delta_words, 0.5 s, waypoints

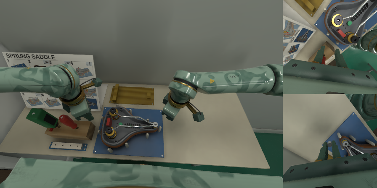R 124 486 217, 0 100 0, -62 0 -78, 14. L -211 455 210, 1 100 1, 46 0 -89, 34. Base. Camera 615, 0 83 56, 100 0 0

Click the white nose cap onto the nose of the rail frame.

R left 62 up 8 near 28 tipleft 1 close 6 L right 0 tipaway 0 open 1 B500500500
